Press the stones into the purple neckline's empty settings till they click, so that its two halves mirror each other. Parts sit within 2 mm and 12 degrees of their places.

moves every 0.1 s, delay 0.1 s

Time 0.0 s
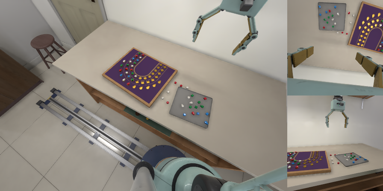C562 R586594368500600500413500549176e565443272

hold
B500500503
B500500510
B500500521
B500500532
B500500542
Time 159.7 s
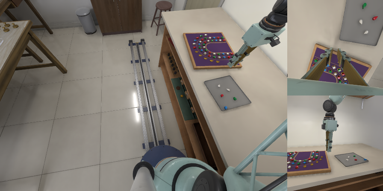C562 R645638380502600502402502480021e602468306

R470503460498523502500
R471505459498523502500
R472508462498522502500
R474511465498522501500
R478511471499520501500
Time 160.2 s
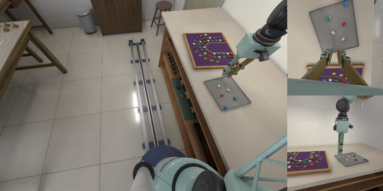C562 R630641359501600502402501522021e595460297

R482510477499516502500
R489507485498511502500
R494506492498507501500
R497503497
R499501499499501501500
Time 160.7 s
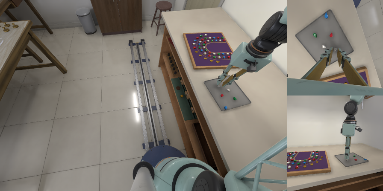C562 R623645350501600501410500544021e594459296

hold
hold
R500504500500499500500
R501509500
R501510500500499500500
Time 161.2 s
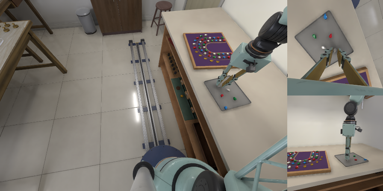C562 R623646350500600500410500543021e595460297

R500508500
hold
hold
R500500500
R500500500500500500478
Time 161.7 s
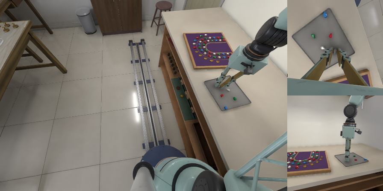C562 R623649350500600500410500543021e596462299

hold
R500500500
hold
hold
hold
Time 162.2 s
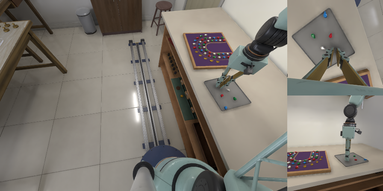C562 R623649350500600500410500543012e596462299

hold
hold
R500494500
R500487501500501500500
R497483509500504500500
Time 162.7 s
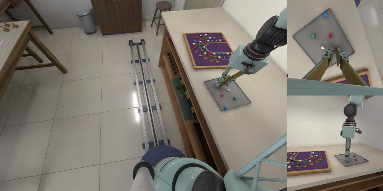C562 R623647350500600500410500543011e595460297

R494483520500508500500
R491484532500512500500
R489486540500515500500
R487489547500516500500
R486491550501516501500
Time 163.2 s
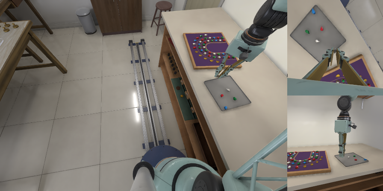C562 R618638367501600499422501563011e588461301

R486495552502517501500
R486499552502517501500
R486501552502516500500
R486501553502516500500
R485501553502516500500
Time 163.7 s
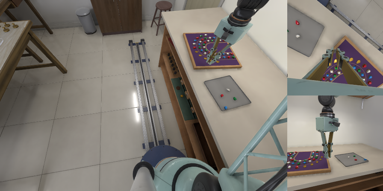C562 R610637395501600498445502583011e584470316

R486501552502517500500
R487501549502517500500
R488502545503516500500
R490505537503514500500
R493508529503512500500
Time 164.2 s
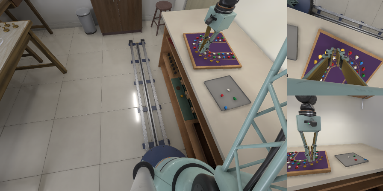C562 R603638421501600499474502597011e580481330

R495508519502508501500
R497506511502505501500
R499504504
R500504501
hold
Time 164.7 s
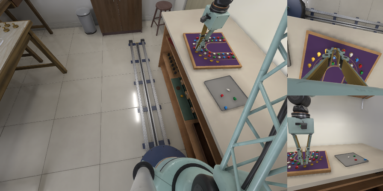C562 R602641425500600500481500598011e580484333

hold
R500500500
hold
R500501500
R500505500
R501509500
R501509500
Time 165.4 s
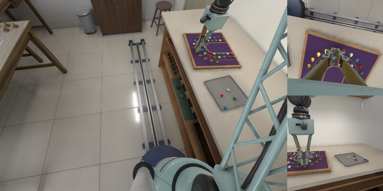C562 R602642425500600500480500598011e581486334

R500505500
R499503500
R500504500
R500506500
R500509500
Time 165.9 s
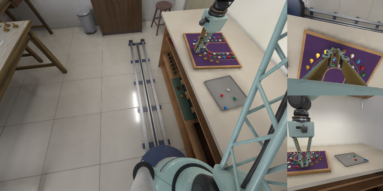C562 R602645425500600501480499598011e581486335

R500512500
R500516500
R500519500
R500522500
hold
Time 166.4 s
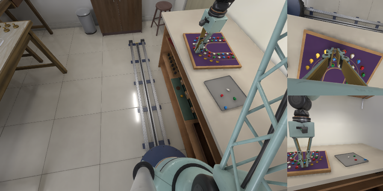C562 R602645426500600501480499598011e581487336

hold
R500512500
R500503500499500500510
R500500500499500500508
hold
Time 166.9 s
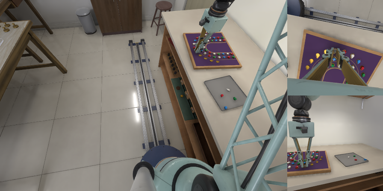C562 R602645425500600500480500598018e581487335

hold
R500499500
R500494500
R500488499501501500500
R502484490500505500500
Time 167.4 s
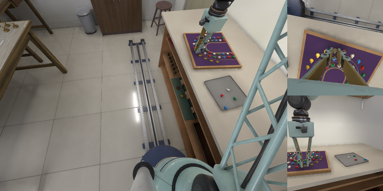C562 R602643425500600500480500598019e581485334

R504485480500510500500
R505491468500516500500
R506497459500519500500
R508500452499521500500
R510499449499521500500
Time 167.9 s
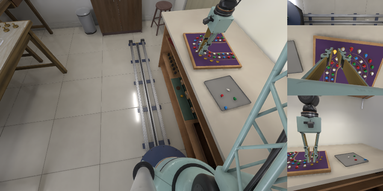C562 R604638410500600502505498600019e582474322

R509499447499520500500
R509500446498520501500
R509501447498521501500
R509500447498521500500
R509499447498520500500
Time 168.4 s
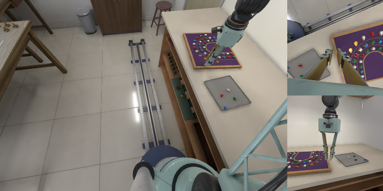C562 R610638379500600502546498589019e584463306

R509500447498520500500
R510500447498520500500
R509500447497520500500
R509500447497521501500
R509501448498521500500
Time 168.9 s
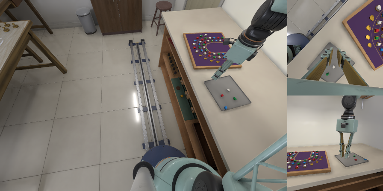C562 R614638354500600502573498568019e587455291

R509503447498520500500
R509505448498520500500
R509508450498521500500
R508510455498520500500
R507511463497518500500
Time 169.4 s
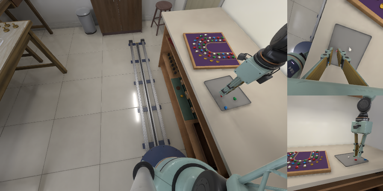C562 R619641326500600503594499535019e592450279

R505510471497515500500
R503508481498510500500
R503506489498506499500
R501504495498503499500
hold
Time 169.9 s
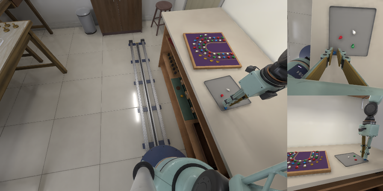C562 R621645315500600501599500515019e595451278

R500500500499500500500
hold
hold
R500505500
R500509499
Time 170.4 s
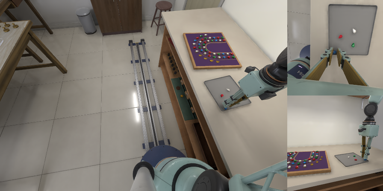C562 R621645315500600500599500515019e596452279

R500510500
R500507500
hold
hold
R500500500
